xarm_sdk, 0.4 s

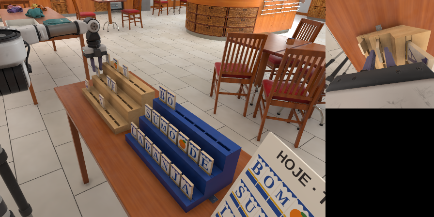R 630 412 140, 0 0 -100, 100 0 0, 26. Base. Camera 269 -709 592, 49 69 -52, 82 -57 2
arm.set_servo_cartesian([629.5, 412.2, 139.8, 179.9, -0.2, 89.9])
arm.set_gripper_position(203)
base.move(0.0, 0.0, 0.0)

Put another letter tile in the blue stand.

arm.set_servo_cartesian([629.2, 412.1, 122.8, 179.8, -0.2, 89.9])
arm.set_gripper_position(2)
